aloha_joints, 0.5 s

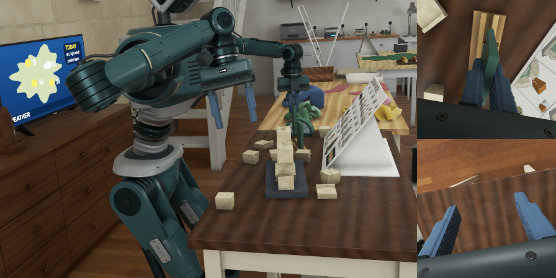R joints 103 89 -77 138 -86 108 -42, 304 -364 289, 19 -19 -96, -98 -1 -19, 66. L joints 85 89 -92 116 87 -83 131, 351 418 142, 0 0 -100, 97 23 0, 9. Torso joints 414. Base. Camera 522 -1350 522, -27 93 -26, 96 26 -7
[1.479, 1.545, -1.608, 2.023, 1.513, -1.454, 2.286, 0.08, 1.790, 1.551, -1.348, 2.408, -1.509, 1.882, -0.738, 0.60, 0.414, 0.000, 0.000, 0.000]

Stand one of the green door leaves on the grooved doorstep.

[1.562, 1.551, -1.487, 2.036, 1.597, -1.634, 1.914, 0.00, 1.790, 1.551, -1.349, 2.408, -1.509, 1.881, -0.739, 0.60, 0.414, 0.000, 0.000, 0.000]
